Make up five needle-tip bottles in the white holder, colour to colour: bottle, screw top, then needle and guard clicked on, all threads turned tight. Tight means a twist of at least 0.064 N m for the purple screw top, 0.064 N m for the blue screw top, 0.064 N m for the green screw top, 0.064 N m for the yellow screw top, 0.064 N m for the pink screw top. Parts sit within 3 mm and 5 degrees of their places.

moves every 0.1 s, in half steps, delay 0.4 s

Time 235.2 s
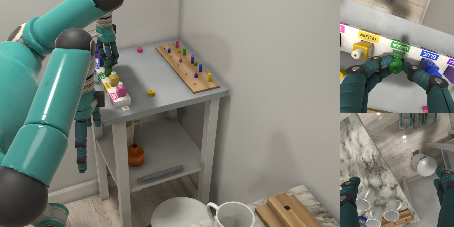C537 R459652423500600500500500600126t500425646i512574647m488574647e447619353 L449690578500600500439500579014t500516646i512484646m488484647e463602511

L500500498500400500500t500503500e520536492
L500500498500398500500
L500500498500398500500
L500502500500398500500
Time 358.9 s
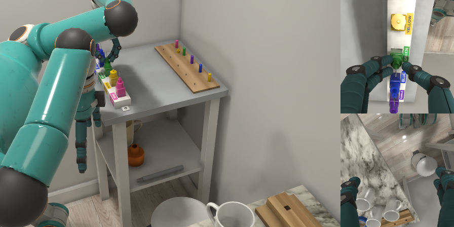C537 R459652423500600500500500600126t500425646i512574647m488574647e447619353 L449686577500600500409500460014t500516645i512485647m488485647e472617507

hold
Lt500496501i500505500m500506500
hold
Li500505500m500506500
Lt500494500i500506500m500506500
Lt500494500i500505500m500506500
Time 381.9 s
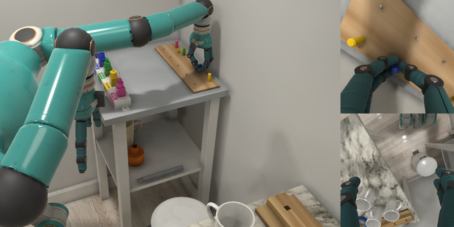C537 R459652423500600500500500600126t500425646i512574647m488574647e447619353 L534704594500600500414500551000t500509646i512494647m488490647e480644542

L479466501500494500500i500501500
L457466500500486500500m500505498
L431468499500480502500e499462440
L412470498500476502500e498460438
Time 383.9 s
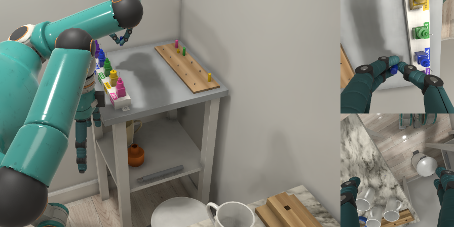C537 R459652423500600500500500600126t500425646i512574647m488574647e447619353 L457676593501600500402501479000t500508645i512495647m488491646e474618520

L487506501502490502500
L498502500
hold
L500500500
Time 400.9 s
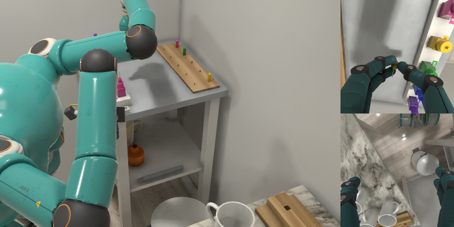C537 R469665426500600500500500600126t500425646i512574647m488574647e468642360 L469681576501600500414501449001t500509646i512490647m488490647e482634502

L484518482498508502500
L493514494
L498504500
hold
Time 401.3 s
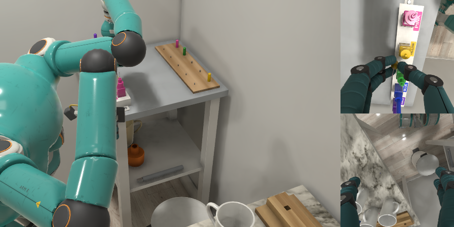C537 R469665426500600500500500600126t500425646i512574647m488574647e468642360 L458680563501600501410501456001t500509646i512490647m488490647e476633491

hold
hold
L500504500e497496495
L498506498
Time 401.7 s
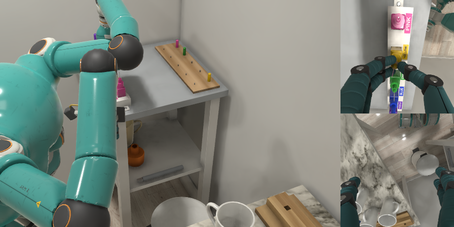C537 R469665426501600500500500600126t500425646i512574647m488574647e468642360 L456683561500600500408500460001t500509646i512490647m488490647e476633490

L498508498
L500510498
L500508500
L500504500
L500502500
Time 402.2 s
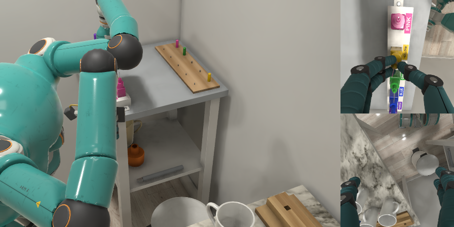C537 R469665426501600500500500600126t500425646i512574647m488574647e468642360 L456683561500600500409500459001t500509646i512490647m488490647e475633489

L500504500
L500504500
L500504500
L500504500
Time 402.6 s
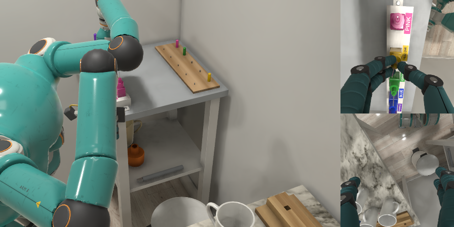C537 R469665426501600500500500600126t500425646i512574647m488574647e468642360 L456685561500600500409500460001t500509646i512490647m488490647e476634489

L500504500
L500504500
L500506500
L500506500
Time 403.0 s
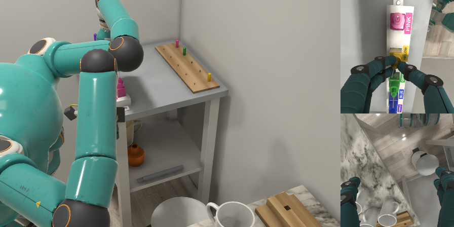C537 R469665426501600500500500600126t500425646i512574647m488574647e468642360 L456686561500600500409500460001t500509646i512490647m488490647e476634489

L500500500
hold
hold
hold
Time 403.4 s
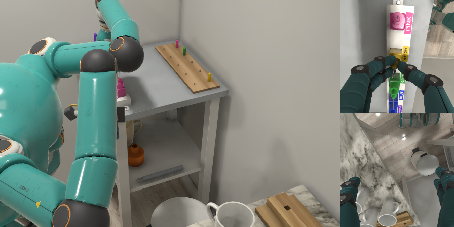C537 R469665426501600500500500600126t500425646i512574647m488574647e468642360 L456687561500600500409500460001t500509646i512490646m488490647e476635489

hold
hold
Lm500505498
Lt500496498i500503499m500503499
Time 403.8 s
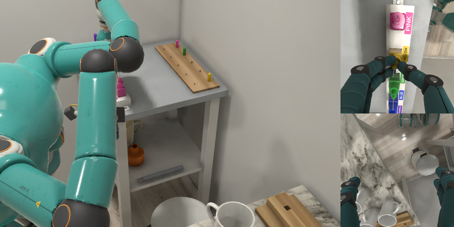C537 R469665426501600500500500600126t500425646i512574647m488574647e468642360 L456687561500600500409500460001t500509646i512490646m488490647e476635489

L500500500t500501499i500499499m500499499
Lt500506500i500495500m500496500
Lt500507500i500495500m500495500
Lt500507500i500495500m500495500
Lt500503500
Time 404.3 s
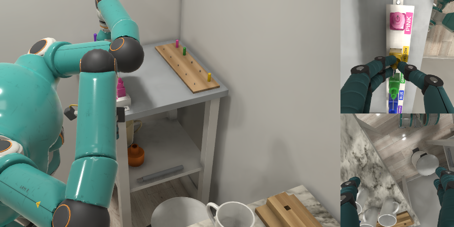C537 R469665426501600500500500600126t500425646i512574647m488574647e468642360 L456687561500600500409500460002t500509646i512490647m488490647e476635489

Li500499500m500499500
hold
hold
hold
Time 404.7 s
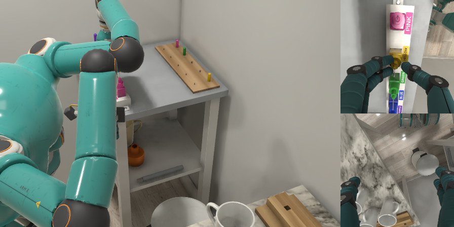C537 R469665426501600500500500600126t500425646i512574647m488574647e468642360 L456687561500600500409500460014t500516646i512485646m488485647e476635489

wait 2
L500496498
L503490497
L505486495
L505486495
L505492497
hold
L500500500
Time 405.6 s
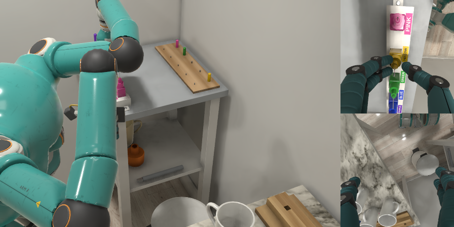C537 R469665426501600500500500600126t500425646i512574647m488574647e468642360 L456686560500600500409500460014t500516645i512485646m488485647e476635489

hold
Lt500498500i500501500m500502500
Lt500495500i500504500m500505500
Lm500505500
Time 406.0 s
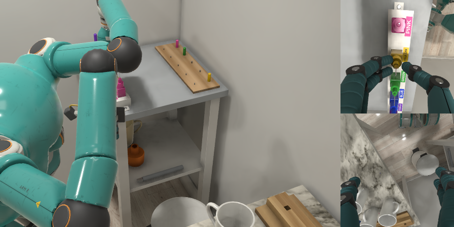C537 R469665426501600500500500600126t500425646i512574647m488574647e468642360 L457684559500600500409500460014t500516645i512485646m488485647e475634488

Lt500495500i500504500m500505500
Lt500495500i500504500m500505500
Lt500495500i500504500m500505500
Lt500495500i500504500m500505500
L500504500i500505500
L498510498t500499500i500502500m500502499
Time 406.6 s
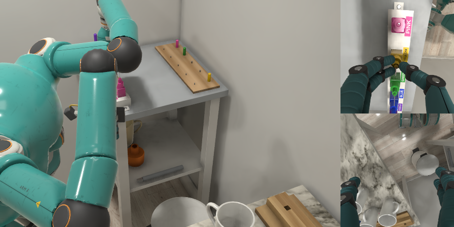C537 R469665426501600500500500600126t500425646i512574647m488574647e468642360 L457684559500600500409500460004t500511645i512489646m488490647e475634488

L498516498t500497498i500501499m500505498
L498520498t500495497i500502498m500506497
L497522497e521540507
L497526495e540580521
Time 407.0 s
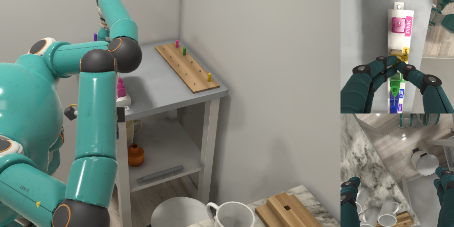C537 R469665426501600500500500600126t500425646i512574647m488574647e468642360 L457684559500600500409500460000t500507646i512494646m488492648e475634488

Re500500500 L495528497495498503500e559622546
L495528497495498503500e565656576
L498528498498500502500e543628565
Le516566530
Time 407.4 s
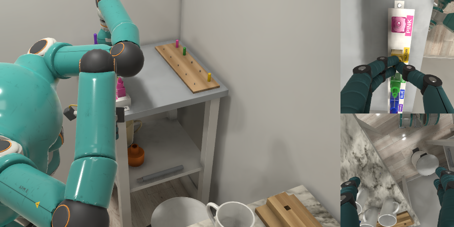C537 R469665426501600500500500600126t500425646i512574647m488574647e468642360 L457685559501600501408501460000t500505644i512495645m488491646e476637488

L498516498e501510504
L498502500e494472490
L498496500e494470490
hold
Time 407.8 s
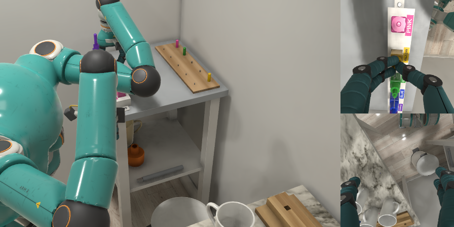C537 R469665426501600500500500600126t500425646i512574647m488574647e468642360 L457685559500600502408501460000t500505644i512495645m488490645e487661499

hold
Lm500506498
Lt500498499i500501500m500503499
Lt500501500i500499500m500499500e495488495
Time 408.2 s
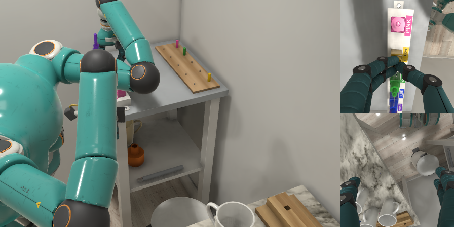C537 R469665426501600500500500600126t500425646i512574647m488574647e468642360 L456684559500600501408500460000t500506644i512495645m488491647e486658498

Lt500502500i500498500m500498500
Lt500503500i500496500m500497500
Lt500504500i500495500m500496500
Lt500510501i500490501m500490500
Lt500510501m500490500
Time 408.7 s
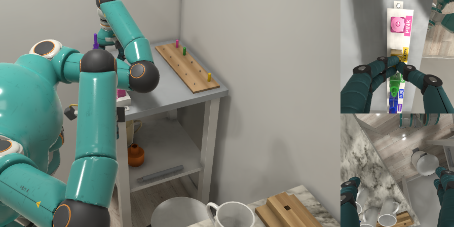C537 R469664426501600500500500600126t500425646i512574647m488574647e468642360 L456684559500600500409500460000t500507645i512495645m488491647e486657498

Li500493502m500494500
Li500496501m500498500
Lm500501500
L502490500t500501500e494480490
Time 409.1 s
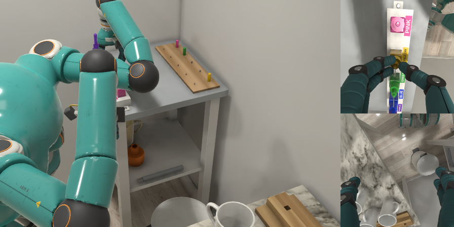C537 R469665426501600500500500600126t500425646i512574647m488574647e468642360 L456685559500600500409500460010t500513645i512488645m488485647e486657498

L502476500e488452483
L500462500e480438479
L500456500e477436483
L523470524500506500500e482438498
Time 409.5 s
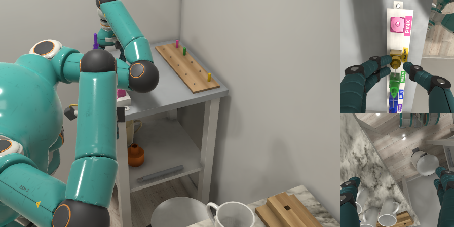C537 R469665426501600500500500600126t500425646i512574647m488574647e468642360 L456684559500600500409500460020t500519646i512483647m488481647e486657498

L556492558500514500500e495446523
L573510576500520500500e512468548
L575518577500526498500
L571522576500530498500
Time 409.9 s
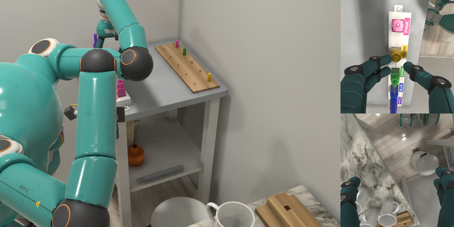C537 R469664426501600500500500600126t500425646i512574647m488574647e468642360 L457676560500600500408500460020t500519646i512482647m488482647e482644494

L571524576500532498500
L571524576500532498500
L571524576500530498500
L571524576502530498500
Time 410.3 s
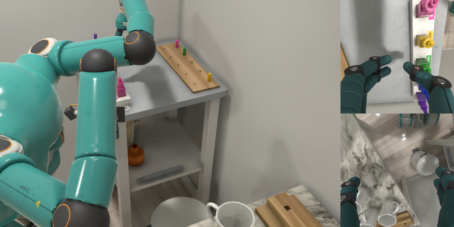C537 R469664426501600500500500600126t500425646i512574647m488574647e468642360 L472678576499600500403499476020t500519646i512482647m488482647e484637502

L571524576502532498500
L571522576500532498500
L569522575500530498500
L569522575501530496500
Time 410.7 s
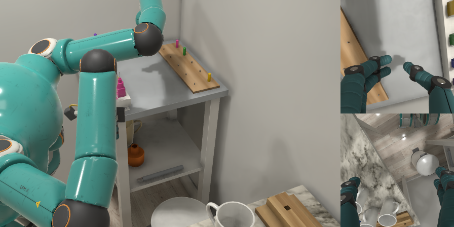C537 R469665426501600500500500600126t500425646i512574647m488574647e468642360 L488683592499600499400499500020t500519646i512482647m488482647e488638517

L571522576501530496500e492510590
L567524575502530498500e485512591
L564524570502530498500
L548524552500528498500
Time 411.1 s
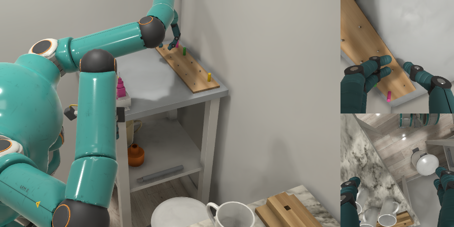C537 R469665426501600500500500600126t500425646i512574647m488574647e468642360 L504688609499600499403499523020t500519646i512482647m488482647e490641534

L525524532500522498500
L511516515500514498500
L503506505
hold
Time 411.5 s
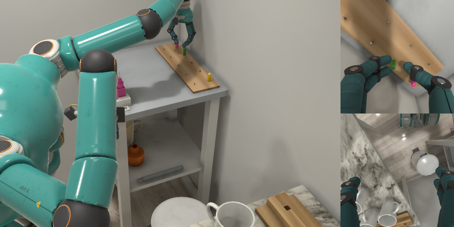C537 R469665426501600500500500600126t500425646i512574647m488574647e468642360 L518693624499600500410500544020t500519646i512482647m488482647e487644555

hold
L498510500
L496520499
L498530500
L500534500
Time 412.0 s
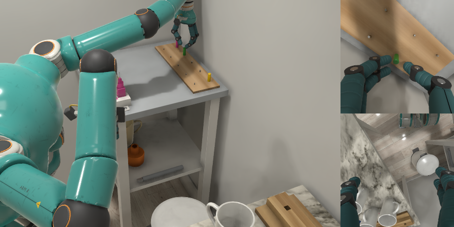C537 R469665426501600500500500600126t500425646i512574647m488574647e468642360 L520696627500600500415500552020t500519646i512482647m488482647e485646562

L498528500
L500518500
hold
L500502500
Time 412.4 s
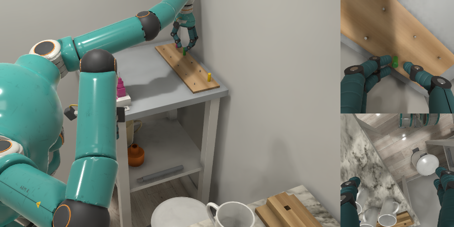C537 R469665426501600500500500600126t500425646i512574647m488574647e468642360 L520700627500600500415500552020t500519646i512482647m488482647e486649561

hold
hold
Lt500495500i500504500m500505500
Li500505500
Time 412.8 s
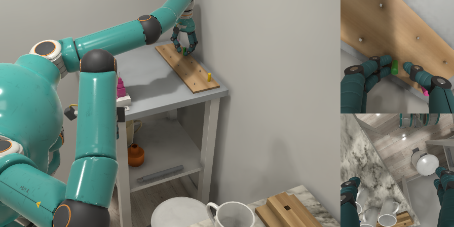C537 R469665426501600500500500600126t500425646i512574647m488574647e468642360 L520704627500600500415500552020t500519646i512482647m488482647e486651560

Lt500495500i500505500m500505500
Lt500495500i500505500m500506500
Lt500495500i500505500m500505500
Lt500495500i500505500m500506500
Lt500495500i500505500m500506500
Lt500499500i500506500m500503500
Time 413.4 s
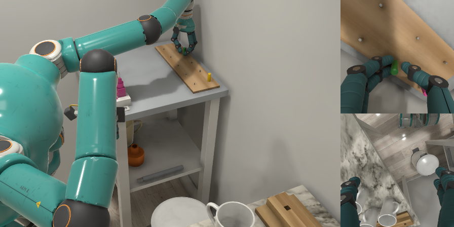C537 R469665426501600500500500600126t500425646i512574647m488574647e468642360 L520704627500600500415500552012t500515646i512486647m488486647e487651560

Lt500497499i500502499m500502499
Lt500494497i500503498m500504498
hold
Lt500492497i500504498m500506498
